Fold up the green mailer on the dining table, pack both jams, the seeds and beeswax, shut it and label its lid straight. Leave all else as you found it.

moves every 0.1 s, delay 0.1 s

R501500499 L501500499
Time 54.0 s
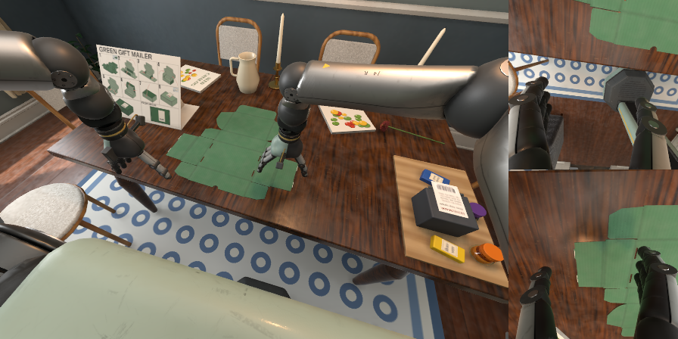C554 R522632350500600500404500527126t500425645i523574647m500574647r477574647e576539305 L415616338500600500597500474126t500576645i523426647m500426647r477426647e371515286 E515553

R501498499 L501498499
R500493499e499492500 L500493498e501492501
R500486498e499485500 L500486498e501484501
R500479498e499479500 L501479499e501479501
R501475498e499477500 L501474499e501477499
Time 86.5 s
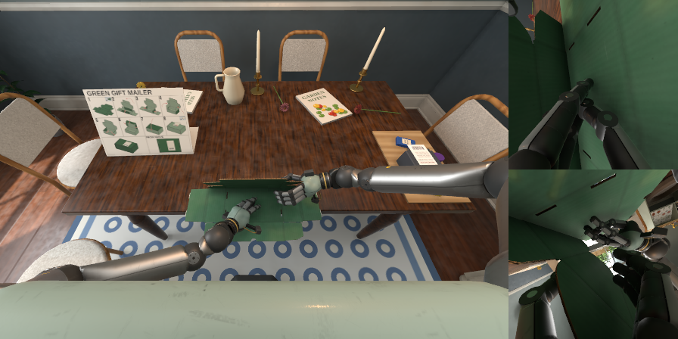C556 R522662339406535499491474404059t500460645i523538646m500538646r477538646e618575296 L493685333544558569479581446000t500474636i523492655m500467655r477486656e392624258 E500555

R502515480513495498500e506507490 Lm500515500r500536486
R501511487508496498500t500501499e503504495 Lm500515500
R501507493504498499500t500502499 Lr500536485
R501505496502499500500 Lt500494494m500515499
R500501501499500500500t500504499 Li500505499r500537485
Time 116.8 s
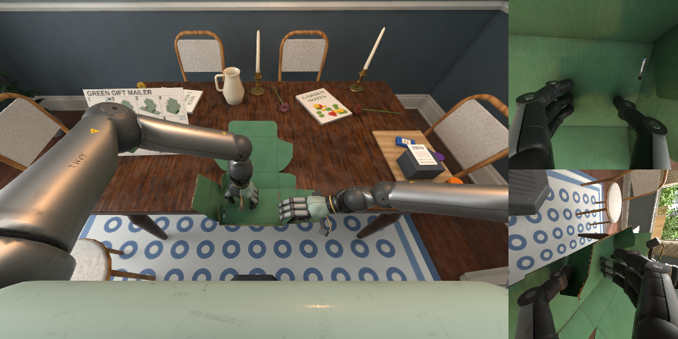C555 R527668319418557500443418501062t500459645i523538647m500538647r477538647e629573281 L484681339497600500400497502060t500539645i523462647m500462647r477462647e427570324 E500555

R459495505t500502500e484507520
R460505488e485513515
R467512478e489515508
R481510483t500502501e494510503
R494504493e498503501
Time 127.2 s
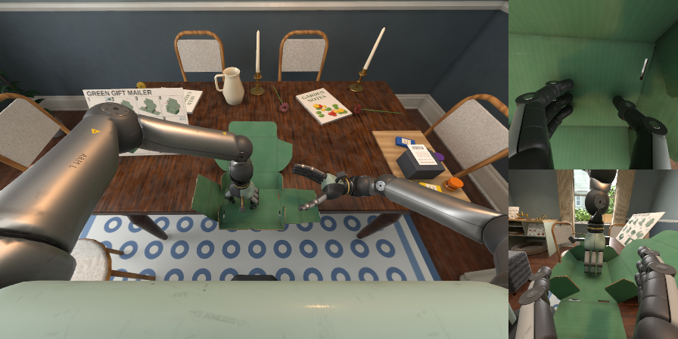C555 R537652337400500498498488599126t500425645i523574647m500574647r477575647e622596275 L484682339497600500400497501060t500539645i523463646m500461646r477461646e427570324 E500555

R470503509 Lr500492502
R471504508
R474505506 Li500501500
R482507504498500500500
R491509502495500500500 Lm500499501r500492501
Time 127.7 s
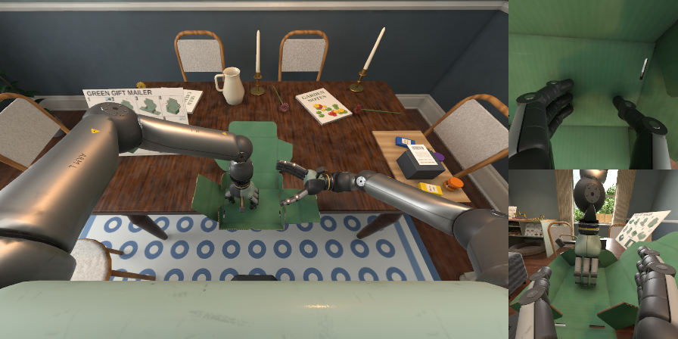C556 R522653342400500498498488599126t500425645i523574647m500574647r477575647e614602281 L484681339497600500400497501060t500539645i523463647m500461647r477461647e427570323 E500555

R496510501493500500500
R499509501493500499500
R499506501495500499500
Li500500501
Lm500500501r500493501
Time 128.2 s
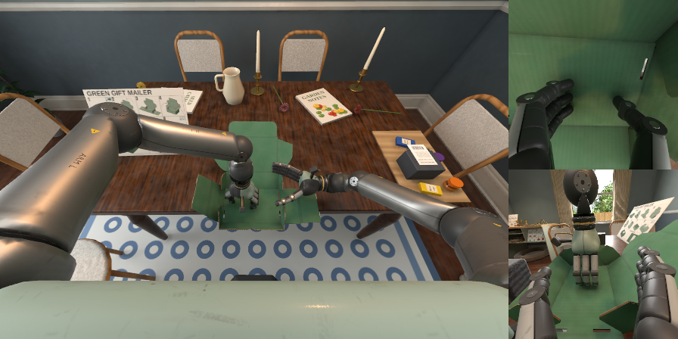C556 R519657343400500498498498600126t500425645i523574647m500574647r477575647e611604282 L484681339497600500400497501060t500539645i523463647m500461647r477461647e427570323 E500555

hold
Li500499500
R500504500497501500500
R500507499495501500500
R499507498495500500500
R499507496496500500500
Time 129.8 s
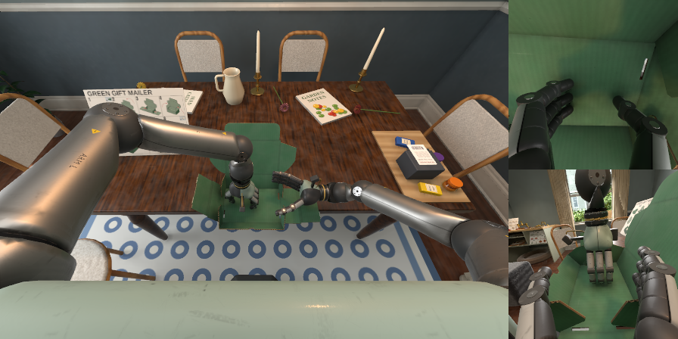C555 R519659334400500499499503600126t500425645i523574647m500574647r477570648e615605276 L484681339497600500400497501060t500539645i523463647m500461647r477461647e428570324 E500555

R500509492r500504499 Lm500502501
R500509493r500505498 Li500497501
R500508493r500507498 Li500496500m500502500
R500508494r500508497
R500511495502499501500r500509497
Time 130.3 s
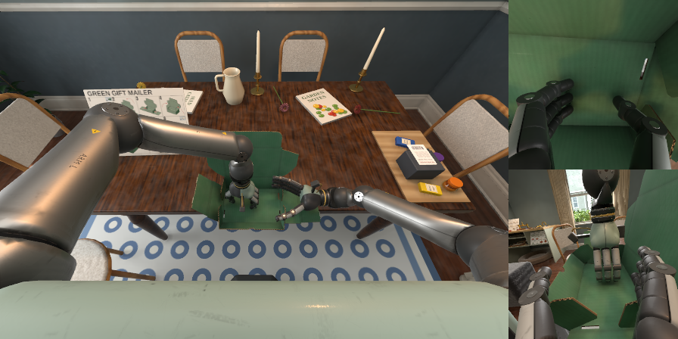C555 R519660330400500499499504600126t500425645i523574647m500574647r477570648e616606273 L484681339497600500400497501060t500539645i523463647m500461647r477461647e428570324 E500555

R501514497508499500500r500508496
R500515498510500500500r500508496 Lr500496501
R500515499509500501500t500502500i500499499m500498499r500504497 Li500496501m500503501
R501513500505500501500t500506500i500495500m500494500r500498499
R501509503500500500500t500509500i500492500m500491500r500494499
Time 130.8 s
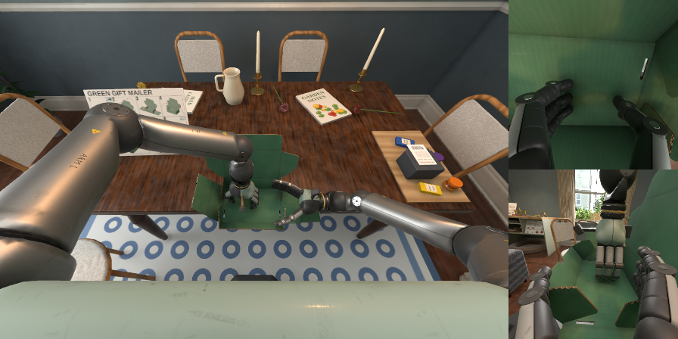C555 R519664328400500499499485599126t500426645i523573647m500573647r477571648e615606274 L484682339497600501400497501060t500539645i523463646m500461646r477461646e428570324 E500555

R501508503498500500500t500511500i500490500m500490500r500492499 Li500495501
R501508504499500500500t500511500i500489500m500490500r500492499
Rt500509500i500490500m500490500r500493499
R500509503t500507500i500490500m500489500r500493499 Lr500497501
R500509503500499501500t500506500i500489500m500489500r500492499
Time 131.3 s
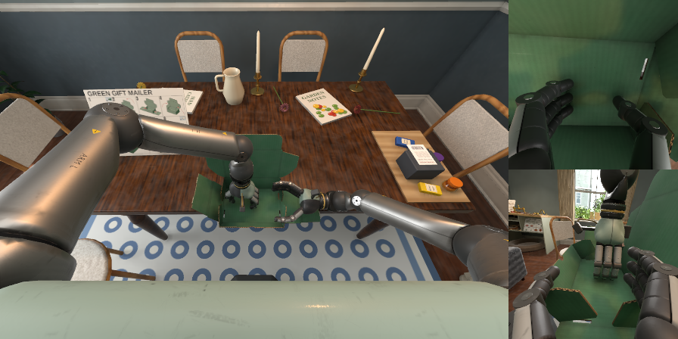C555 R519664329400501499499484599102t500439645i523558647m500558647r477554648e615606274 L484682339497600500400497501060t500539645i523463646m500461646r477461646e428570324 E500555

R501509504t500507500i500489500m500489500r500491499 Lm500504501
R501509504500500500500t500508500i500489500m500489500r500491500 Li500494501
R500509503501500500500t500509500i500489500m500489500r500491500
Rt500510500i500489500m500489500r500491500
R500509502501500501500t500510500i500489500m500490500r500495500 Lr500497501
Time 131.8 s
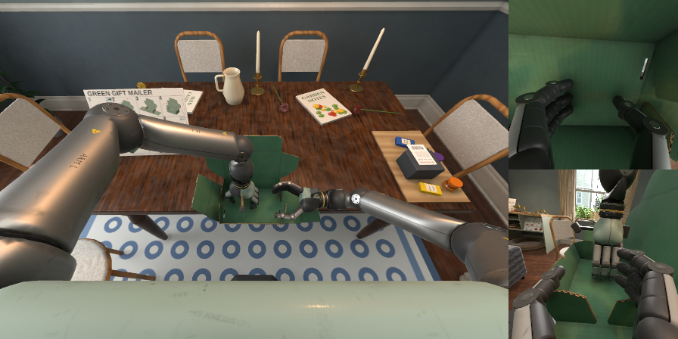C555 R519664330400501498498483599076t500448645i523542647m500542647r477539647e615606275 L484682339497600500400497501060t500539645i523463646m500462646r477462646e428570324 E500555

R500509502t500510500i500495500m500495500r500495500
R500509502502500501500t500510500i500496500m500496500 Li500494501
R500509502t500510500
R500509502t500505499i500495499m500495499r500498499
R500509502501501501500t500517497i500489498m500489498r500493498 Lm500504501
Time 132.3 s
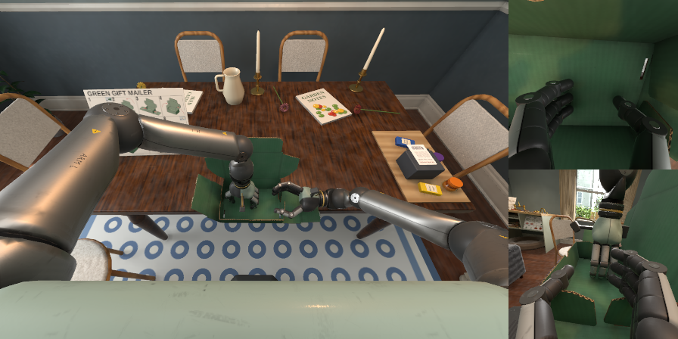C555 R519664331400501498498481598054t500462645i523534647m500534647r477530647e614606276 L484682339497600500400497501060t500539645i523462646m500462647r477462647e428570324 E500555

R500508502t500525493i500485497m500485497r500489497
R500508502501500500500t500518495i500491498m500491498r500495498 Li500493501
R500507503t500507499i500499500m500499500r500502501
R500506504501500501500t500496502i500505501m500505501r500508502 Lr500497501
R500506504t500491503i500507501m500507501r500510502
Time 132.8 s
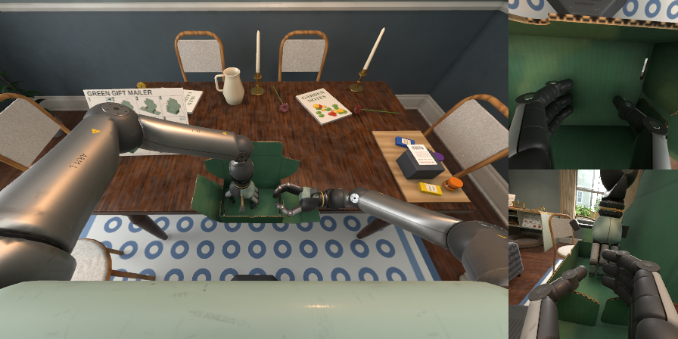C555 R519665331400501499499478598023t500482641i523522645m500522645r477519644e614606276 L484681339497600500400497501060t500539645i523462647m500462647r477462647e428570324 E500555

R500507504500500500500t500491503i500506501m500506501r500510502 Lr500498501
R501507504500500500500t500491502i500505501m500505501r500509501
R501508504500500500500r500508501
Rt500494501i500503501m500503501r500507501 Lm500505501
R501509503499500500500i500502500m500502500r500507501
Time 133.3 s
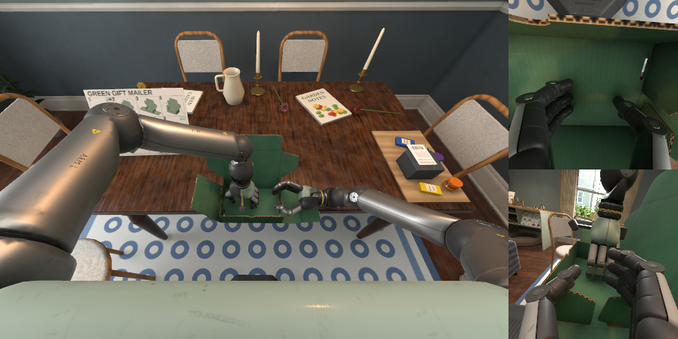C555 R519664332400500499499475597040t500472644i523530646m500530646r477525646e613607277 L484682340497600500400497501060t500539645i523462647m500462647r477462647e428570324 E500555

R501510503499500500500t500501500i500496500m500496500r500501500
R502510503499500500500t500505499i500494499m500494499r500498499
R502511502499500500500t500510498i500491499m500491499r500495499
R502512501t500511498i500493499m500493499 Lm500505500
Rt500505499i500497499m500497499r500501500
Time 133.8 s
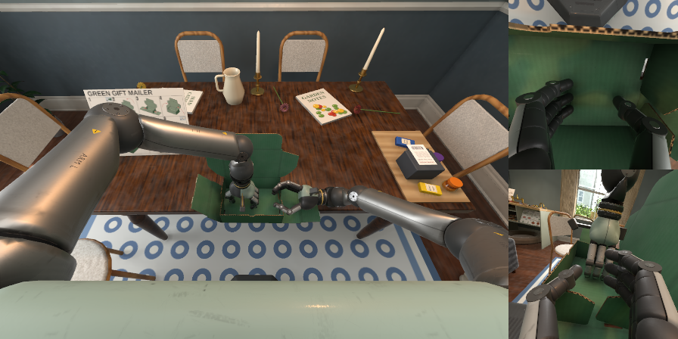C555 R519665333400500498498473596031t500476643i523525646m500525646r477521645e613606278 L484681340497600500400497501060t500539645i523462647m500462647r477462647e428570324 E500555

R501512502499500501500t500499500i500501500m500501500r500504501
R501512503t500496501
R501512503499500500500t500494502i500503501m500503501r500506502
Rt500494502i500503501m500503501r500506501
R501513502
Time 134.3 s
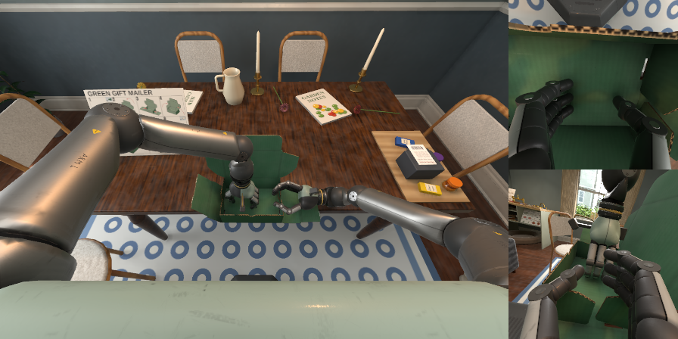C555 R519665333400500498498473596030t500477643i523525646m500525646r477521646e612607279 L484682340497600500400497501060t500539645i523462647m500462647r477462647e428570325 E500555

Rt500495501
Ri500501500m500501500r500505501 Lr500498500
Rt500495501i500501500m500501500 L497509499
R501511501 L498505499499500502500
R502510501i500501500m500501500r500505500 L499501499
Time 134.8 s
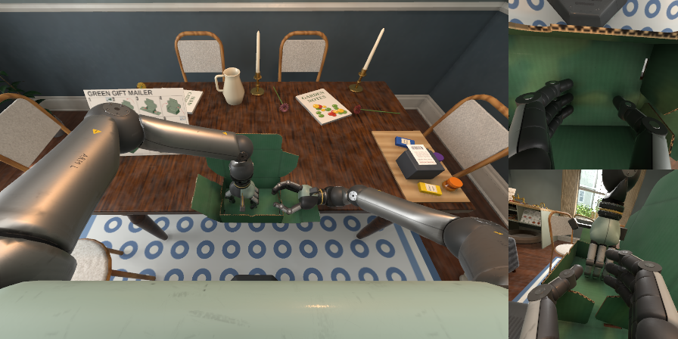C555 R519665333400501498498472596034t500475644i523527646m500527646r477523646e612606279 L484681340497600500400497501060t500539645i523462647m500462647r477462647e428570324 E500555

L500497499500500501500m500504500
L501488499501500500500m500499500r500500501
Rt500497500 L498470497i500503500m500497500r500501500
L494456495500500499500i500505499m500496500r500502500
L493451495i500506499
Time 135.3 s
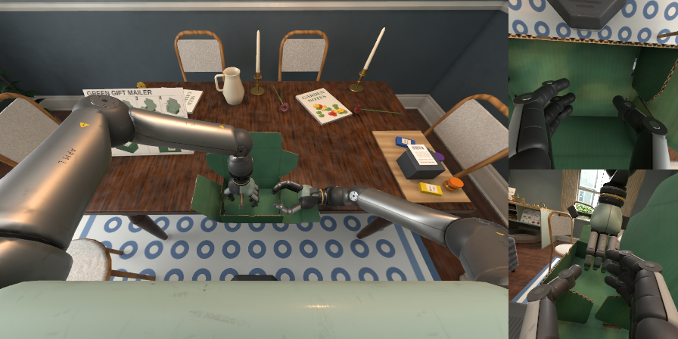C555 R519664333400500498498472596036t500473645i523527646m500527646r477524646e613606277 L484671338498600500400498501057t500539645i523457647m500464647r477461647e425566324 E500555

L489454495499500498500t500503500i500501500m500495500r500498500
L481458497499500496500i500499500
L471465498499500494500m500497500e453477486
R501511500 L462470500499500491500e441480477
L455477500499500489500
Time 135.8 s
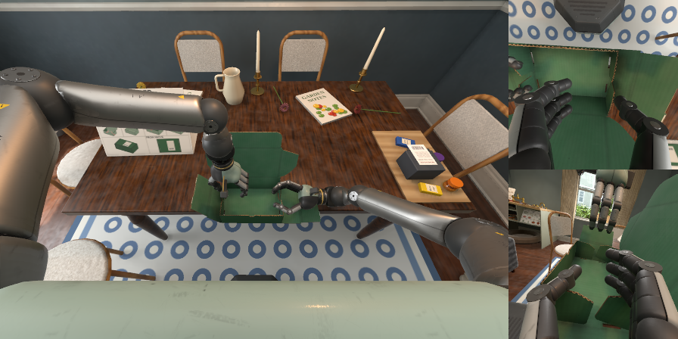C555 R519665333400500498498472596036t500473644i523527646m500527646r477525646e613606277 L474648336506600500400506501064t500542645i523460647m500459647r477459647e407552320 E500555

L451484501499500487500
L450492501499500486500
L449499501499500484500
L450505500499500483500
L454510501499499484500
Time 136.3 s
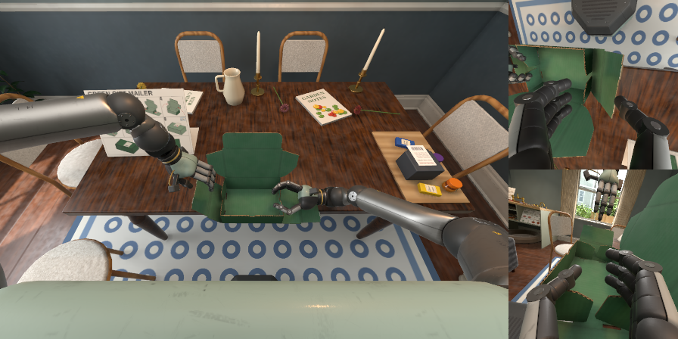C555 R519665333400501498498472596036t500473644i523527646m500527646r477525646e613607278 L448642336533594499406533501065t500542645i523459647m500459647r477459647e373552296 E500555

L462516501499500484500
L467523501499500482500
L472529501499500481500
L475533501499499481500
L481534501500499482500
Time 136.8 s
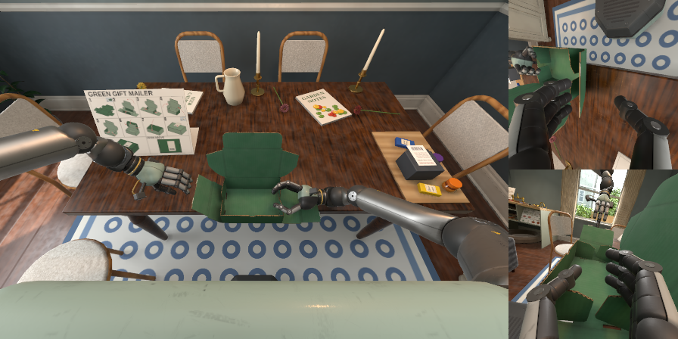C555 R519665333400501498498472596036t500473644i523527646m500527646r477525646e613607278 L429653337562578498422562501065t500542645i523459647m500459647r477459647e360560276 E500555

L490536500500499484500
L503535500500500486500e509519511
L521531499500500488500
L537522499500499492500
L547511498
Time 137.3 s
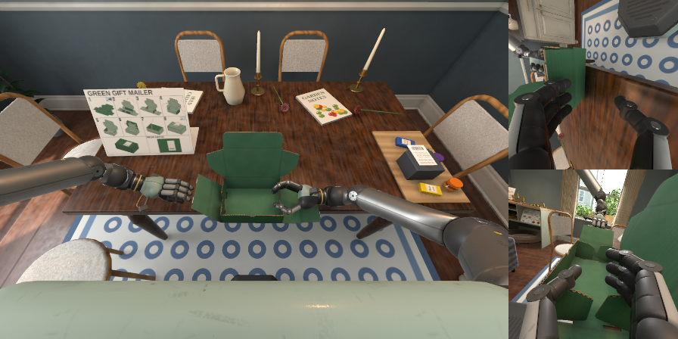C555 R519665333400501498498472596036t500473644i523527646m500527646r477525646e613606278 L431669336581559498441581500065t500542645i523459647m500459647r477459647e364570280 E500555

L551499499
L552493499
L546493499
L525497500
L508499500
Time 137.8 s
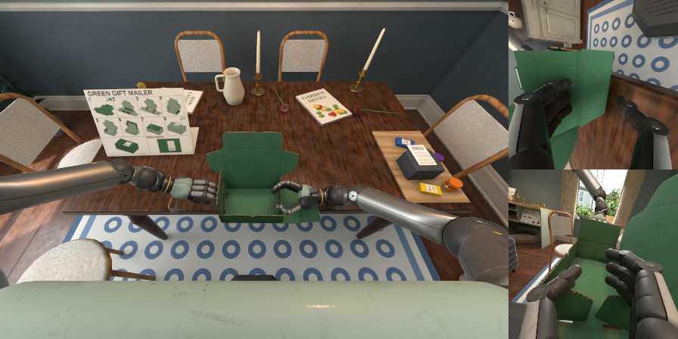C555 R519665333400500498498472596036t500473644i523527646m500527646r477525646e613606278 L455668336582558499442582500065t500542645i523459647m500459647r477460647e368577284 E500555

hold
Lr500498500
hold
Lm500499500
R503511499497501501500 Lr500497500
R503511499495501500500
R503512499493500500500t500498501r500502501
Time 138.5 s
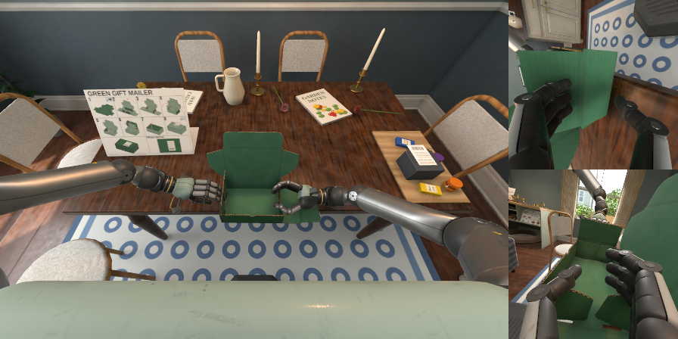C555 R519665333400500498498472596036t500473644i523527646m500527646r477525646e613607278 L456668336582557499443582500065t500542645i523459647m500460647r477460647e368577284 E500555

R504512500492500501500
R504513501492500500500
R504513501491500500500 Lr500497500
R504512500492501500500t500498500r500507500
R503511500
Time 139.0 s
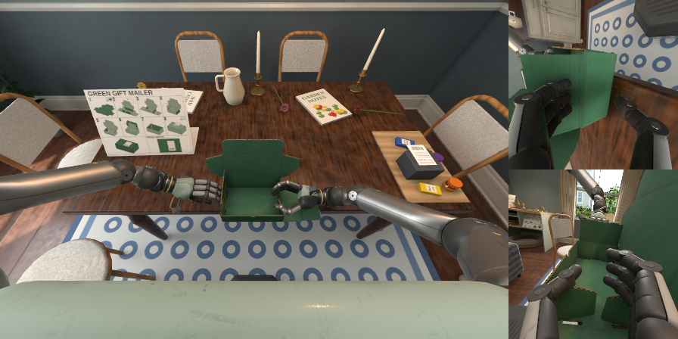C555 R519665333400501498498481598036t500473645i523527646m500527646r477522646e613607278 L456668336582557499443582500065t500542645i523459647m500459647r477459647e368577285 E500555

Rt500497500r500510501
Rr500511501
Rr500512501
R504511502498500501500t500501500i500497500m500497500r500505501
R504511502501500501500t500507498r500499500
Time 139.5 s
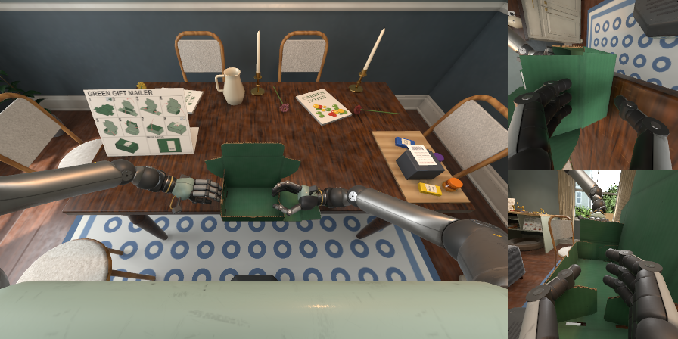C555 R519665333400501499499483599038t500472645i523527646m500527646r477522646e613607277 L456668336582557499443582500065t500542645i523459647m500459647r477459646e368577285 E500555

R504511503503500500500t500515496i500493499m500493499r500495499
R504511502503500500500t500520493i500490497m500490497r500493498
R504511501503500501500t500512496i500492498m500492498r500499499
R504510501503500501500t500501500i500497500m500497500r500504501 Lr500499500
R503509501503500501500t500493503i500502501m500502501r500507502
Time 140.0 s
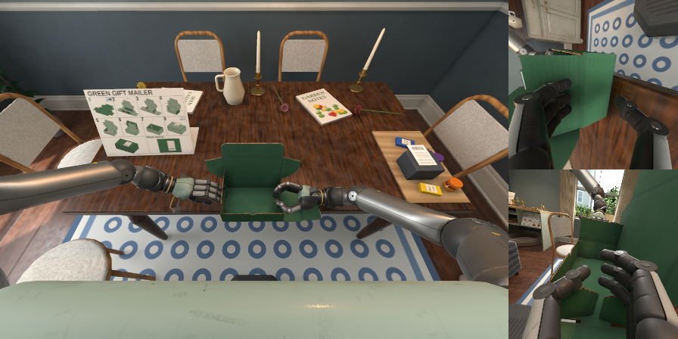C555 R519666333400500498498476597012t500489640i523518644m500518644r477513644e612607278 L456668336582557499443582500065t500542645i523459647m500459647r477459646e368577284 E500555

Rt500490504i500504501m500504501r500508502
Rt500490504i500504501m500504501r500507502
Rt500492503r500505501
Rt500493502i500503501m500503501
Rt500493502r500505501
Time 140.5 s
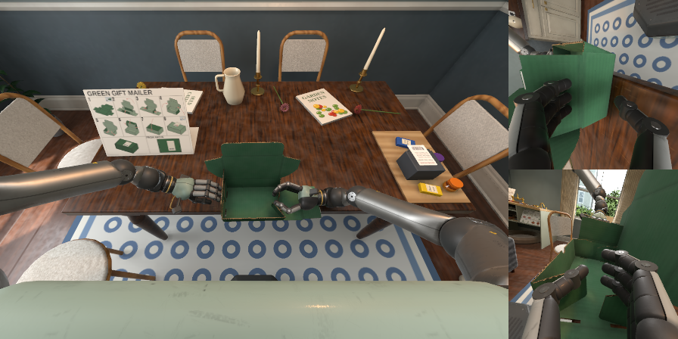C556 R519666333400500498498472596020t500483643i523521646m500521646r477518645e612607278 L456668336582557499443582500065t500542645i523459647m500459647r477459646e368577284 E500555

Rr500505501
Rt500493502
hold
Ri500501500m500501500r500505501 L491499502501500503500
L472492506501499510500
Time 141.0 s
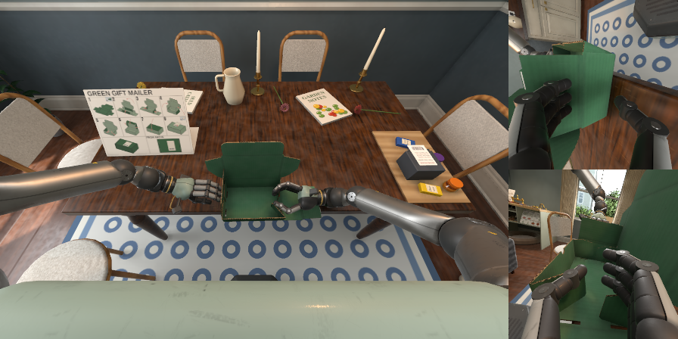C556 R519666333400499498499472596024t500481643i523523646m500523646r477519646e612608278 L456668336582557499443582500065t500542645i523459647m500459647r477459646e368577284 E500555

Rt500494501 L460482506501499516500r500500501e487470492
Re502498503 L462470503500499519500e487465490
L474463501500500519500t500498500i500503500m500503500r500503500e491468493
L490461499500501519500t500494500
L507466498499500520500t500499500i500501500m500501500r500501500
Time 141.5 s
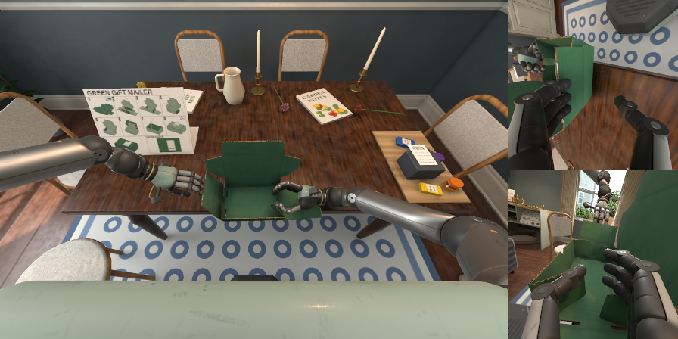C556 R519666333400499498499472596026t500480643i523524646m500524646r477520646e612606278 L439655338564577501423564500065t500542645i523460647m500459647r477459647e362562279 E500555

L522471499499500520500t500499500i500501500m500501500r500501500
L534477500500501520500m500501500r500502500
L542484501500500520500
L546492501500500519500e551483557
L548499503500500518500
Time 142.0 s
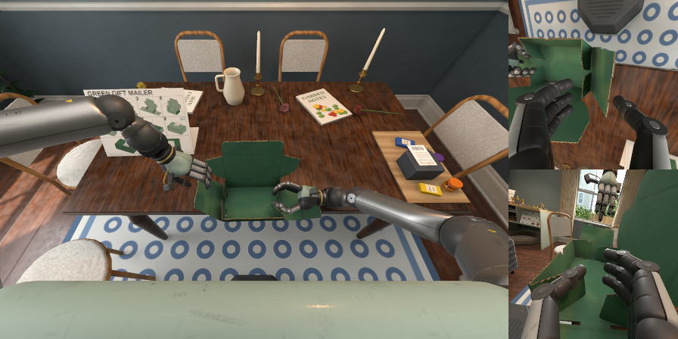C556 R519666333400499498499472596026t500480643i523524646m500524646r477521646e612607279 L451642337532595501405532499060t500540645i523462647m500461647r477461647e372553295 E500555

L548508504500500517500
L547519505500500515500e575494544
L543529505500501513500e579495535
L537535505501501511500
L529542503501500508500
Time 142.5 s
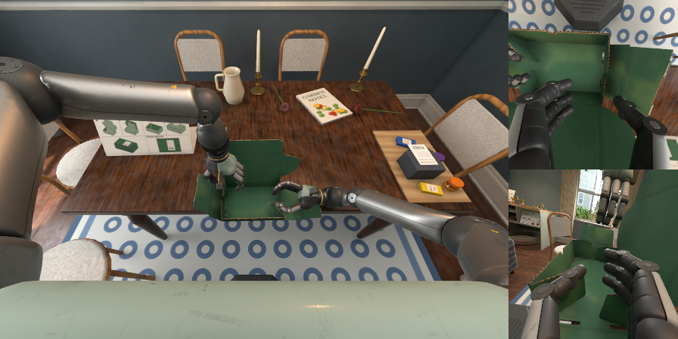C556 R519665333400499498499472596026t500480643i523524646m500524646r477521646e612606278 L475647340502600500400502499060t500540645i523462647m500462647r477462647e410548321 E500555

L517549501
L509552500
L506553499
L504545499
L502530499
